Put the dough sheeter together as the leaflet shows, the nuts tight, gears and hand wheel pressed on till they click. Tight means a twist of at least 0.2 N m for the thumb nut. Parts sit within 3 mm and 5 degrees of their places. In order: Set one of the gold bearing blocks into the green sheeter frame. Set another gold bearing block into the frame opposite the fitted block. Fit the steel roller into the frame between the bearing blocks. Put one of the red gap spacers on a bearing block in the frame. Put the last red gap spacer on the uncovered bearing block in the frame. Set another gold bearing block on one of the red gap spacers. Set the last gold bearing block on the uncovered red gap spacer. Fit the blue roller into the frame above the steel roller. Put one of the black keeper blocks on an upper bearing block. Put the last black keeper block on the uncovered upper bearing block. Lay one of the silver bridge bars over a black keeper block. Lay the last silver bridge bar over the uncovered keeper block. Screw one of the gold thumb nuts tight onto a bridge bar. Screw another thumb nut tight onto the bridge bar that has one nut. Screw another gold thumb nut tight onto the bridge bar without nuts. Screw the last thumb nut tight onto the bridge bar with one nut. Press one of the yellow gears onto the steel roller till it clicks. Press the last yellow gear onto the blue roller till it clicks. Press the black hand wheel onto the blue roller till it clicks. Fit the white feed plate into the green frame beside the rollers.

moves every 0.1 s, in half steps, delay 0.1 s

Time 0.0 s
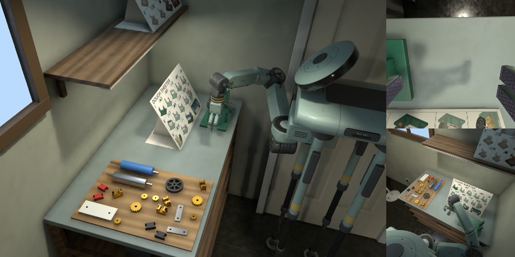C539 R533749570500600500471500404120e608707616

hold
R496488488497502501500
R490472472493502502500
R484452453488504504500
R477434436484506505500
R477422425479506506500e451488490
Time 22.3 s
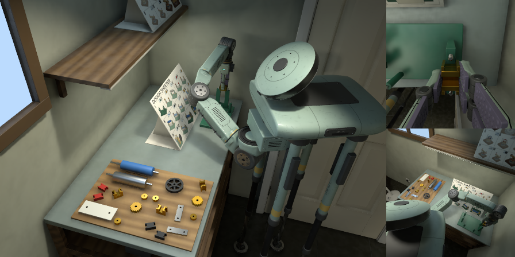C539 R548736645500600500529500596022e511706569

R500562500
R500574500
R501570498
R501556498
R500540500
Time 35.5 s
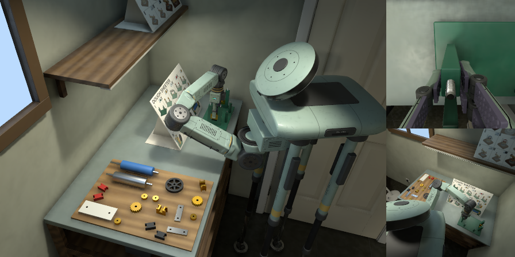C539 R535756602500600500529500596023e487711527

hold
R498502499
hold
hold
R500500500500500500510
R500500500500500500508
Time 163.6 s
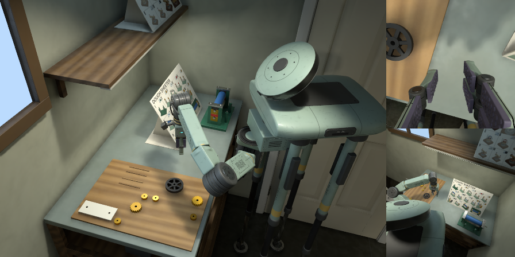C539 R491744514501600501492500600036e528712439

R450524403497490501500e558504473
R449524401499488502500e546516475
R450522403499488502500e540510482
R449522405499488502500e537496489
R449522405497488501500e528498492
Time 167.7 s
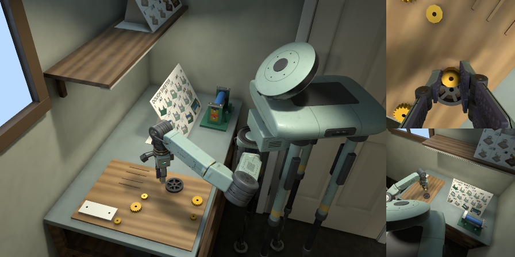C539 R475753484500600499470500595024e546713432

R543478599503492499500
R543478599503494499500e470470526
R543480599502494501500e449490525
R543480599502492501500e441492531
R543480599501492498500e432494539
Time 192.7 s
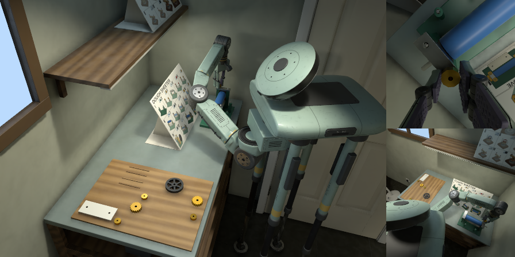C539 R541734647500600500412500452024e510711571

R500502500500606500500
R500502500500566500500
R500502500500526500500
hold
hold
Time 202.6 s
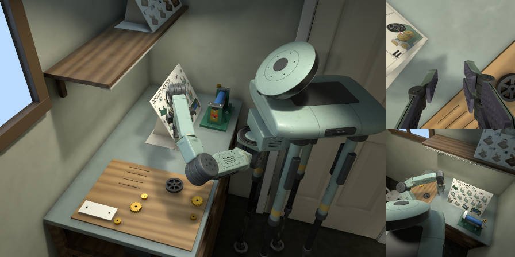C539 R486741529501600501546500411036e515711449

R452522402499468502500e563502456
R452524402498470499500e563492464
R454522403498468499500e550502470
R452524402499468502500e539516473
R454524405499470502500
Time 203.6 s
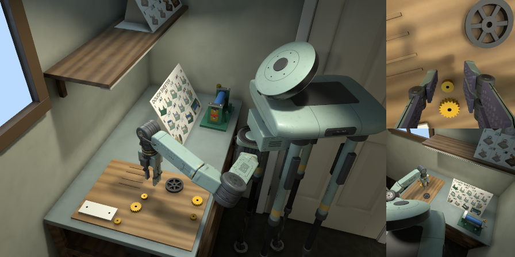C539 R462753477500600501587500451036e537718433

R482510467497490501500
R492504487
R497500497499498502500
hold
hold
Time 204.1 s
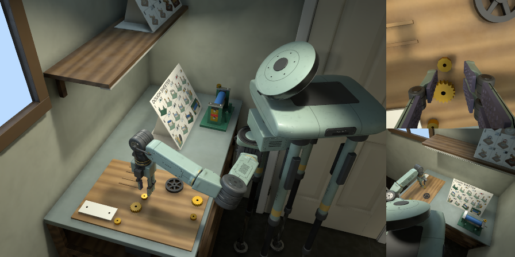C539 R458756467500600500592500460036e537719432

R497514503
R492532506
R487546506
R489550507500502500500
R495542503
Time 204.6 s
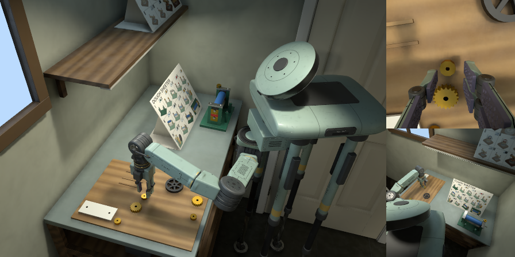C539 R456761468500600500592500460036e536722432

R498530499
R500516500
hold
hold
R500500500500500500479
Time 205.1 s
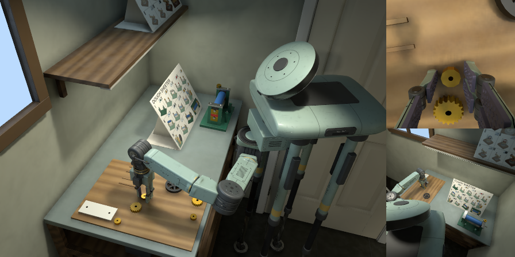C539 R455768469500600500591500459036e535725431

hold
R500500500
hold
hold
hold
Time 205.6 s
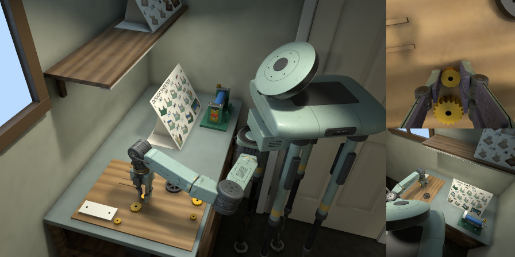C539 R455768469500600500591500459025e535725431

hold
hold
hold
hold
R504478506
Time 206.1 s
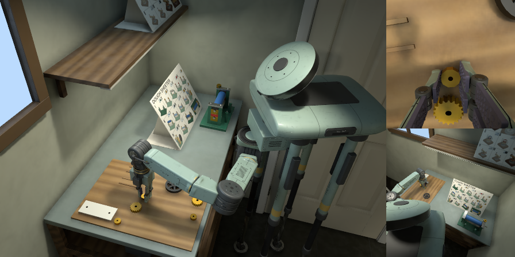C539 R455768469500600500591500459024e535725431

R510458516500498500500
R523448539500492500500
R536450563500484500500
R548456579500476500500
R555466588501468498500
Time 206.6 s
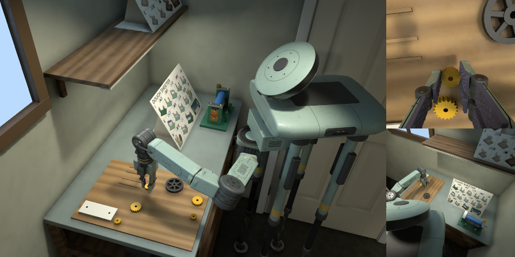C539 R460759477499600500594500465024e536719433

R557474595503464499500
R557478595503464499500
R558480597501464498500
R557480595501466498500e477474524
R558480597503466499500e470482526
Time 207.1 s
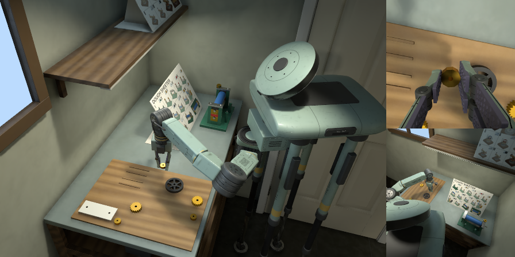C539 R474751501500600499600500495024e536707437

R557480595503464499500e461488527
R558478597503464499500e451490534
R558476597503464499500e446488543
R556476597501464498500e437490551
R558474597500464500500e427496560
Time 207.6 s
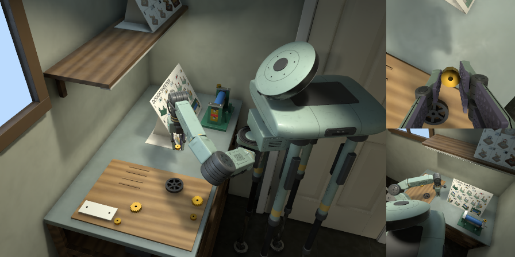C539 R489746527500600500596500527024e525703446

R555474594502464501500e429496569
R556472597503462499500e436486578
R557470595501462498500e437484587
R555468594500462500500e438488597
R555470594502464501500e442492605
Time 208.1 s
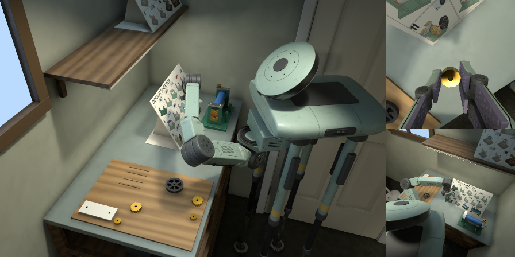C539 R504738552500600499582500558024e507700465

R555470594503464499500e448496611
R555470594503462499500e456496618
R555472594501462498500e467496624
R557474595500462500500e477498627
R558478597502462501500e492494626
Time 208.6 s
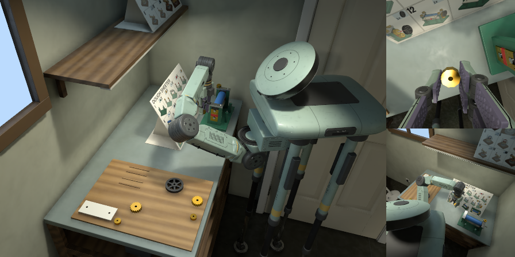C539 R519730578500600500558500582024e494697496

R555484594502462501500e501496618
R557490595502460501500e506504622
R558496597502460501500e515508621
R557502595502462501500e527502610
R558504597502462501500e534504606
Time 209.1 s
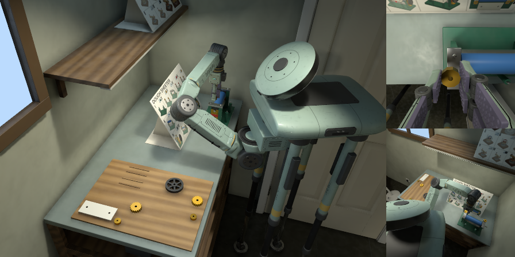C539 R534726604500600499525501597024e494697529

R556508597503462499500e539506599
R558512597503460499500e548500592
R557512595502460501500e552506591
R554512590502462501500e553516589
R548514583502466501500e553512575
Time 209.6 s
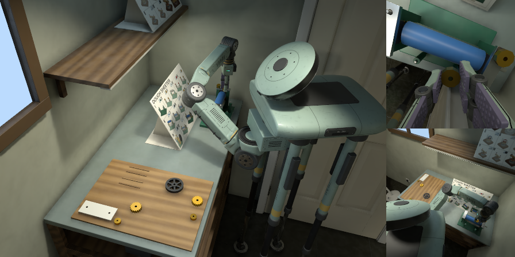C539 R551729632500600499487501599024e509699562

R537512567502472501500
R525506544502480501500
R510502520
R500502506
R497500501503500499500
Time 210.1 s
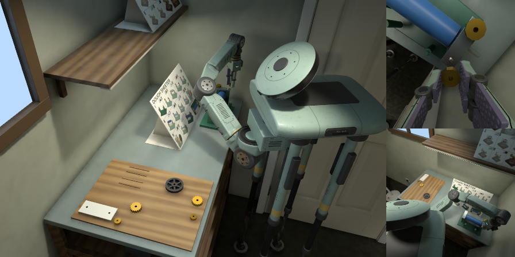C539 R558731644500600499468501595024e517699570

hold
hold
R487502496
R475504492
R477506492
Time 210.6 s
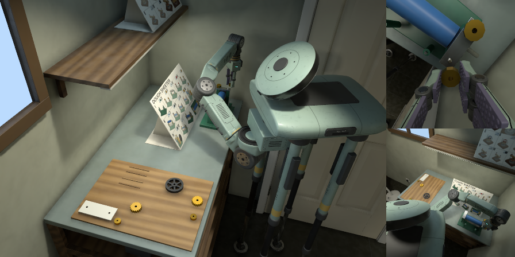C539 R557731644500600500468500595024e516699569

R489508494
R495508496
R498508499
hold
hold
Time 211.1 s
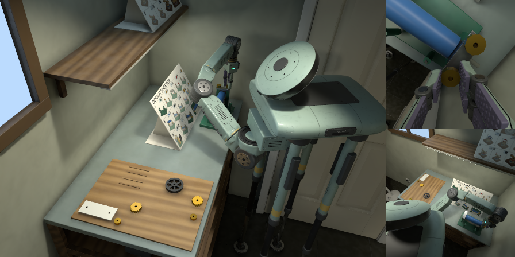C539 R554733643501600500469500595024e513700567

hold
R499500502499546502504
R499500502499592502500
R499500502500610500500
R499500502500610500500e495530515
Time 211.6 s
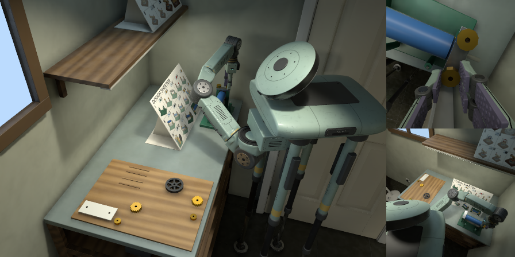C539 R554733643500600500501500600024e513702569

R499500502500612500500
R499500502500614500500
R499500502500614500500
R499500502500612500500e499506502
R499500502500612500500
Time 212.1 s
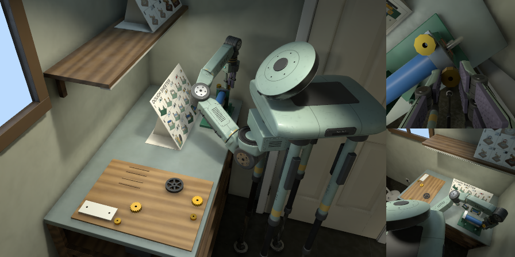C539 R554733643500600500585500552024e512709572

R499500502500610500500
R499500502500612500500e501496498
R500500500500612500500
R500500500500612500500e500500500
R500500500500612500500e501492496
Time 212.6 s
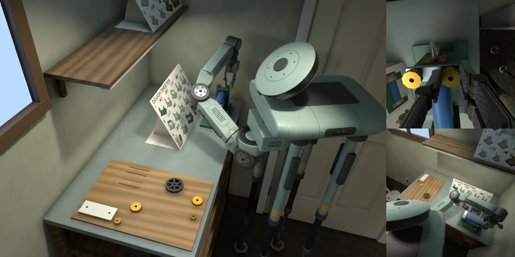C539 R554733643500600500589500454024e512709572

R500500500500612500500
R500500500500612500500e500508506
R500500500500612500500e500496500
R500500500500612500500
R500500500500614500500e501496498
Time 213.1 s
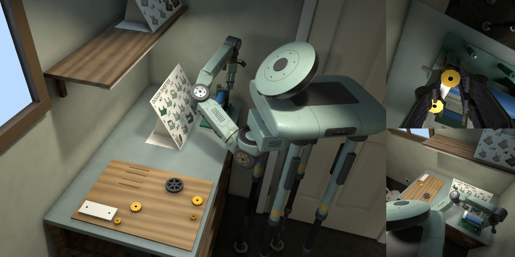C539 R554733643500600500507500400024e512709572

R500500500500610500500e503494499
R500500500500610500500
R500500500500612500500e501502503
R500500500500614500500e501496498
R500500500500612500500
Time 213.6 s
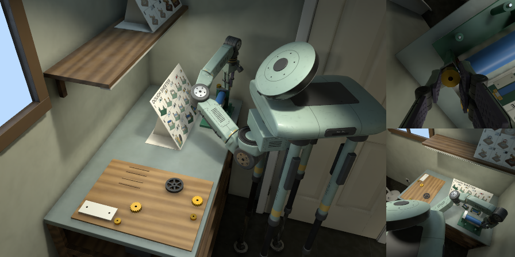C539 R554733643500600500418500443024e512710572

R500500500500614500500
R500500500500604500500
R500500500500564500500
R500500500500524500500
hold
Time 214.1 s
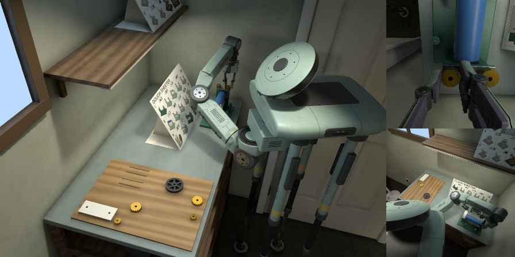C539 R554733643500600500404500528024e512712574

hold
R500500500500456500510
R500500500500412500508
R502500501500394500500
R499500502500392500500
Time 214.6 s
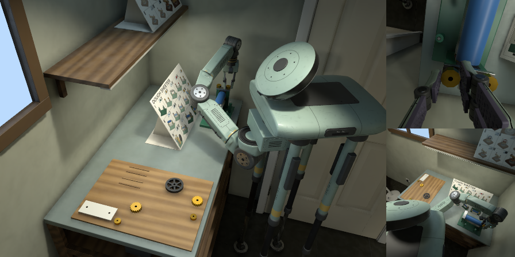C539 R554733643500600500400500499028e512711573

R499500502500390500500
R500498500500390500500
R500498500500390500500
R500500500500390500500
R500500500500390500500
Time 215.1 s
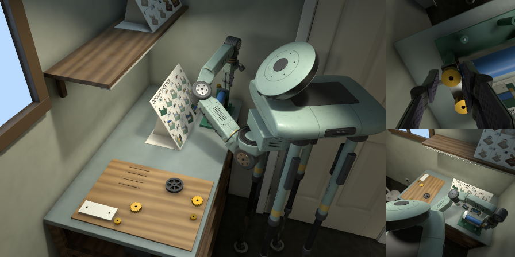C539 R554733643500600500447500415032e513704570

R500500500500390500500
R498500499500392500500e501488492
R498500499500390500500e499496497
R500500500500392500500e497504501
R500500500500390500500e498502499
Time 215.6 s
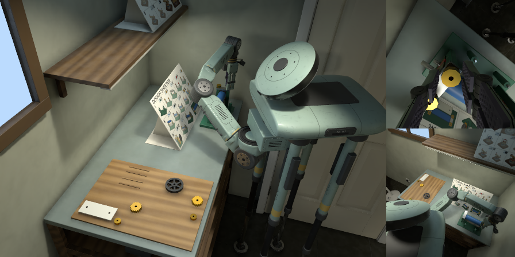C539 R554733643500600500544500410032e513700567

R500500500500392500500e501496498
R500500500500390500500e500502500
R500500500500390500500
R500500500500390500500e500502500
R501498498500392500500
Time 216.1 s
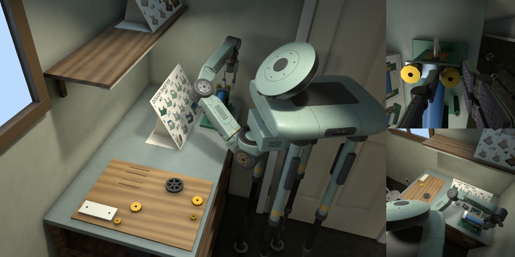C539 R554733643500600500599500490032e514700567

R500500500500392500500e497502501
R500500500499390502500e499502502
R502502501500392500500e499506504
R500500500500390500500e500502500
R500498500500392500500e501496498
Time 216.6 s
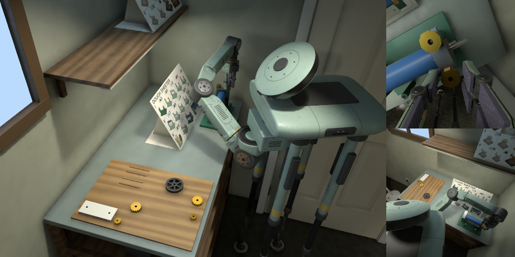C539 R554733643500600500562500579032e513700567

R500500500500390500500e500500500
R500500500500390500500
R500500500500392500500
R500498500500408500486e508480490
R501500498500482500500
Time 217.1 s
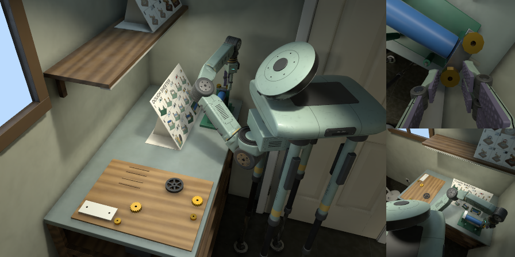C539 R554733643500600500466500594032e514697566

R500502500500562500500
R500502500500602500500
R499502502500612500500
R499502502500612500500
R499502502500610500500
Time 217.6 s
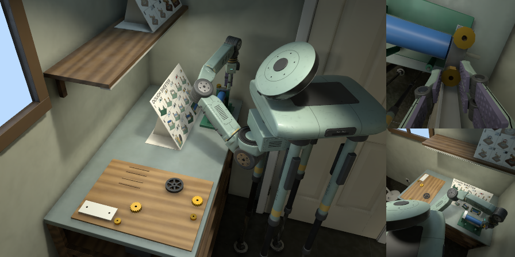C539 R554733643500600500510500599024e513701568

R499502502500612500500e494532517
R499502502500610500500
R499502502500612500500
R499502502500612500500
R499502502500612500500e498510506
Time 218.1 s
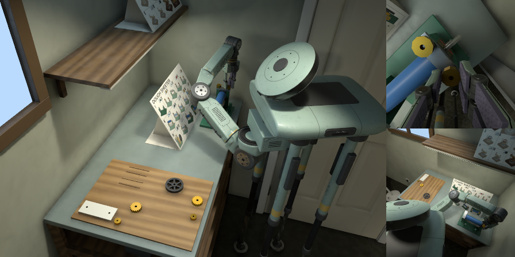C539 R554733643500600500590500544024e512708571

R499502502500610500500e499500502
R501502503500610500500
R501502503500612500500e501498498
R501502503500610500500
R502502501500610500500
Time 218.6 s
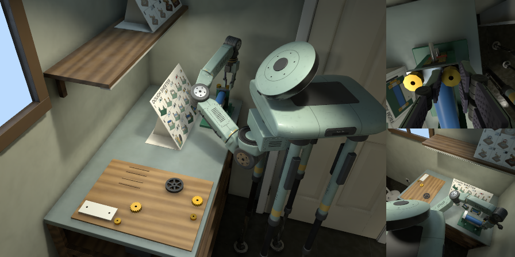C539 R554733643500600500584500446024e512709572

R502502501500612500500e501496498
R502502501500612500500
R502502501500612500500e500500500
R502502501500612500500e501494498
R502502501500612500500
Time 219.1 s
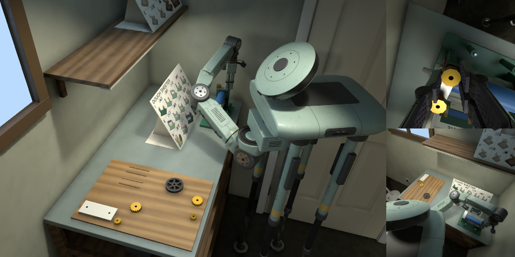C539 R554733643500600500498500400024e512709572

R502502501500612500500e501506504
R500502500500614500500e499498497
R500502500500614500500
R500502500500610500500e500498500
R500502500500610500500e501496498
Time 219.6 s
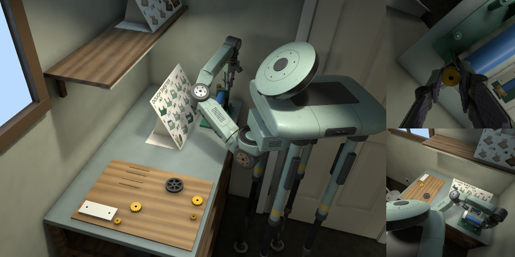C539 R554733643500600500413500450024e512709572

R500502500500612500500
R500502500500604500500
R500502500500568500500
hold
R500502500500504500500
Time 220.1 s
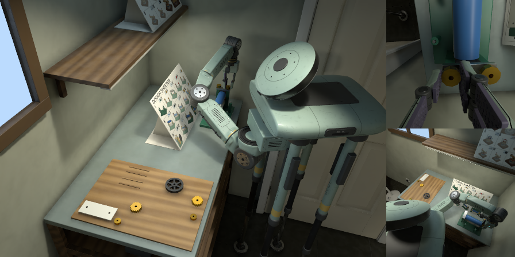C539 R554733643500600500407500536024e512711573

hold
R500502500500492500510
R500502500500454500508
R500500500500412500500
R498498499500392500500
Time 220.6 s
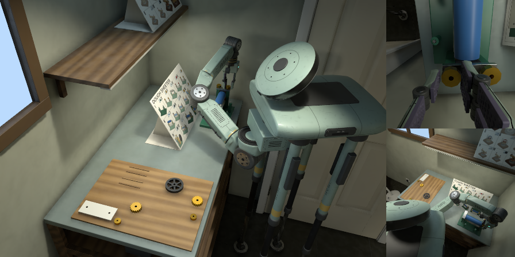C539 R554734643500600500403500525032e512711573

R500498500500388500500
R500500500500390500500
R500500500500390500500
R500500500500390500500
R499500502500390500500
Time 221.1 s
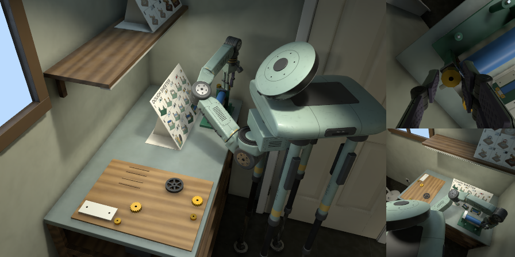C539 R554734643500600500428500431032e512704570

R500498500500388500500
R498498499500390500500e501488492
R498500499500390500500
R500502500500390500500e497506501
R500500500502390501500
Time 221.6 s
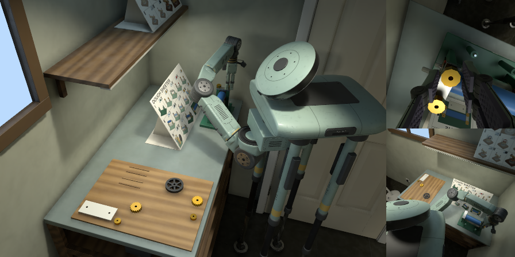C539 R554734643500600500522500402032e514699567

R500500500500388500500e499504502
R500498500500390500500e498504499
R502500501500390500500e499506504
R500500500500388500500e498502499
R500500500500388500500e499496496
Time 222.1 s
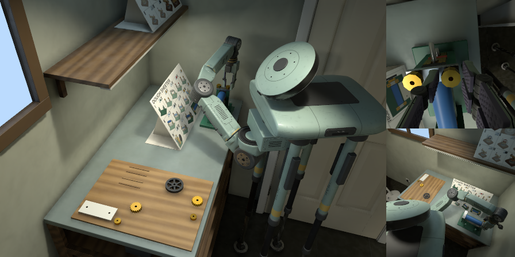C539 R554733643500600500594500467032e513700568

R498502499500388500500e499500497
R500500500500390500500e500500500
R500500500500390500500e497506501
R500500500500390500500
R500500500500390500500e500502500
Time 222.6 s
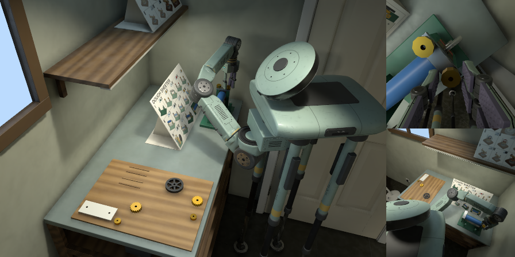C539 R554733643500600500577500564032e513700567

R500498500500388500500e500500500
R502500501500390500500e499502502
R501500498500390500500e500498500
R503500499500388500500
R500500500500404500487
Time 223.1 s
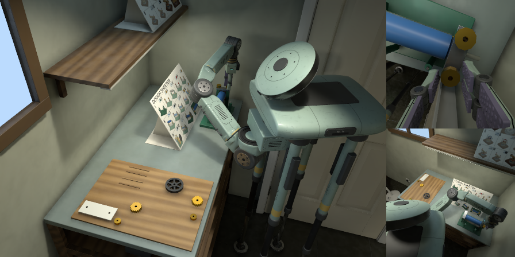C539 R554733643500600500486500599032e513700567

R500500500500478500500
R500500500500560500500
R500502500500602500500
R498500499500610500500e490534518
R497500501500612500500
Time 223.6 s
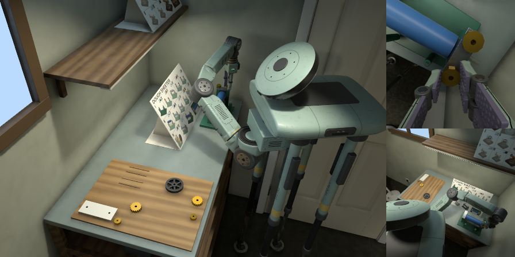C539 R554733643500600500488500599025e513700567

R497500501500610500494
R499500502500610500500
R499500502500612500500
R499500502500610500500
R499500502500610500500
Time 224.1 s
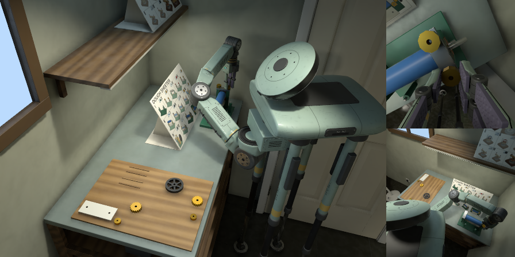C539 R554733643500600500579500561024e512707571

R499500502500612500500e499504502
R499500502500610500500
R499500502500612500500e501498498
R501500503500610500500e501494496
R501500503500612500500
